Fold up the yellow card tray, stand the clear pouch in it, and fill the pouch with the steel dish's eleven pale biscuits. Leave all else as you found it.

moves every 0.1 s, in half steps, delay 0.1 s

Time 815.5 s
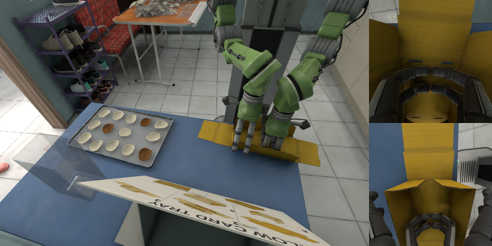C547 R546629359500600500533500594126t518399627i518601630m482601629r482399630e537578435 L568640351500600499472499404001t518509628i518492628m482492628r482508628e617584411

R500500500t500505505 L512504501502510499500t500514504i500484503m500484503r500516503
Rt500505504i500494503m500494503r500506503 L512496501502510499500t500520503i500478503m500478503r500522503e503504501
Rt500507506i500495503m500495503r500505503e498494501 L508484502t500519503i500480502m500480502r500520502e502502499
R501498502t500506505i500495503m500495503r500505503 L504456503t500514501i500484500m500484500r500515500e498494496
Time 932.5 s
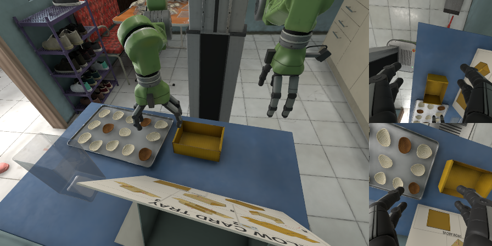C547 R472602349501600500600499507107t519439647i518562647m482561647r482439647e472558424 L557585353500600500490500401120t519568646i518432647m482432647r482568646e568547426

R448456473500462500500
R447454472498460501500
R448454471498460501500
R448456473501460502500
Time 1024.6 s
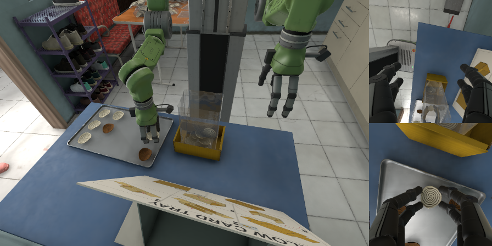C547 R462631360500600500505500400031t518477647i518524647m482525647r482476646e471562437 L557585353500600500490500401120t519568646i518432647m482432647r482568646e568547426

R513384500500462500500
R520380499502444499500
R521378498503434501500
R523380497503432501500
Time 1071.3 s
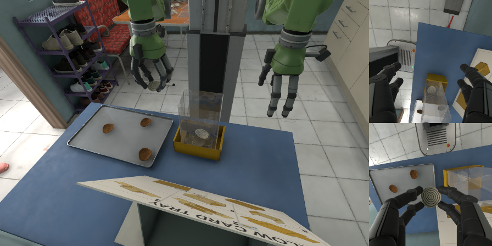C547 R474579368499600500593501463029t518478647i518523646m482523647r482478646e472546441 L557585353500600500490500401120t519568646i518432647m482432647r482568646e568546426

R600488463501490497500
R600496463499490498500
R600504463498490496500
R595514466498490496500
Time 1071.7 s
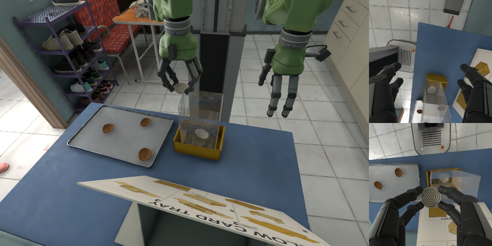C547 R495578360499600500595501470029t518478647i518523646m482523647r482478646e476543431 L557585353500600500490500401120t519568646i518432647m482432647r482568646e568546426

R567546476
R533580489
R511600499
R503602501
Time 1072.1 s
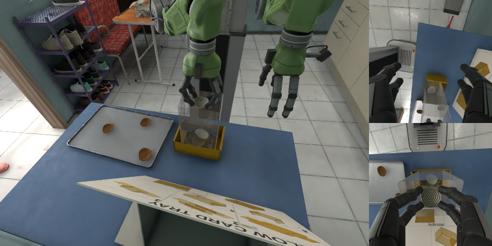C547 R507590355499600500596501473029t518478647i518523646m482523647r482478646e481550423 L557585353500600500490500401120t519568646i518432647m482432647r482568646e568547426

R499592503
R499576503
R499544503
hold
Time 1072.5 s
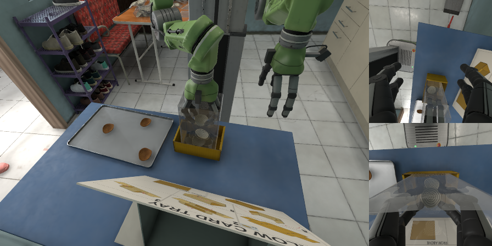C547 R507608355500600500596500473029t518478647i518523646m482523647r482478646e480558426 L557585353500600500490500401120t519568646i518432647m482432647r482568646e568546426

hold
Re499466503
hold
hold
hold
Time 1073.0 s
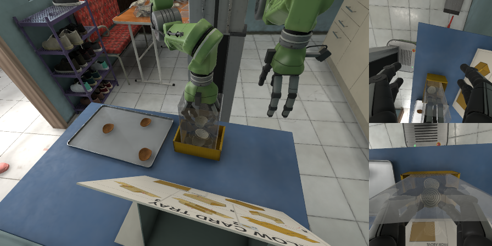C547 R507608355500600500596500473029t518478647i518523646m482523647r482478646e480559427 L557585353500600500490500401120t519568646i518432647m482432647r482568646e568546426

R499500503
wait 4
R498498501t500502499i500498499m500497499
Rt500497500i500503500m500502500r500497500
R499496503t500491500i500508500m500507500r500491500
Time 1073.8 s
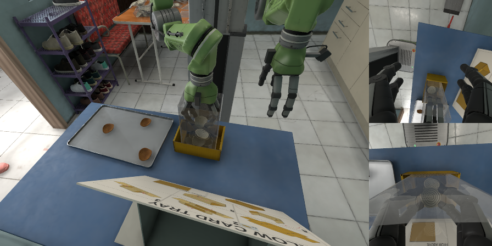C547 R506608355500600500596500473030t518478647i518523646m482524647r482478646e480559427 L557585353500600500490500401120t519568646i518432647m482432647r482568646e568546426

R499494503t500490500i500509500m500509500r500490500
R499488503
R500478500
R501448502
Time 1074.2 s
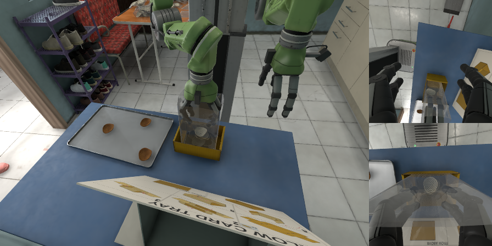C547 R506607355500600500596500473048t518468647i518532646m482532647r482468647e480559427 L557585353500600500490500401120t519568646i518432647m482432647r482568646e568546426

R499418503
R499402503
R498398501
R491402500
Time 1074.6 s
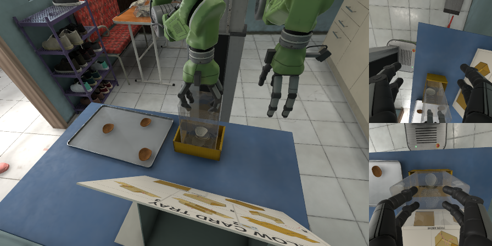C547 R506593355500600499596499473049t518467647i518533646m482533647r482467647e480554425 L557585353500600500490500401120t519568646i518432647m482432647r482568646e568546426

R478410500
R446440501
R416474499
R400492499
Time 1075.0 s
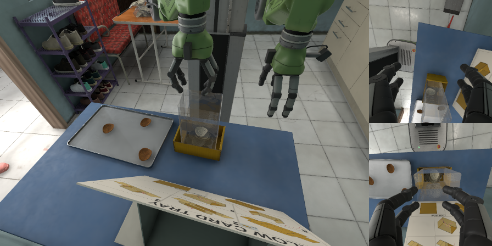C547 R499575355501600499596499473050t518467647i518533646m482533647r482467647e479541424 L557585353500600500490500401120t519568646i518432647m482432647r482568646e568546426

R397496498
R400498499
R406498497
R442498501
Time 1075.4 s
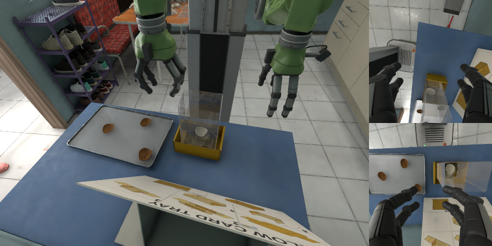C547 R477574354501600500596499473050t518467647i518533646m482533647r482467647e474539426 L557585353500600500490500401120t519568646i518432647m482432647r482568646e568546426

R479498502
hold
hold
hold
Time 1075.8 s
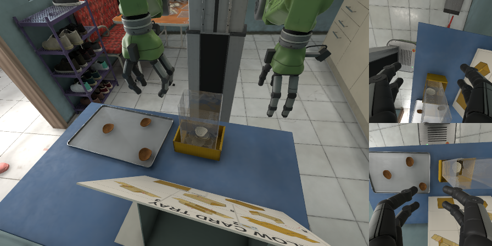C547 R472574354501600500596499473050t518467647i518533646m482533647r482467647e472539426 L557585353500600500490500401120t519568646i518432647m482432647r482568646e568546426

hold
hold
hold
hold
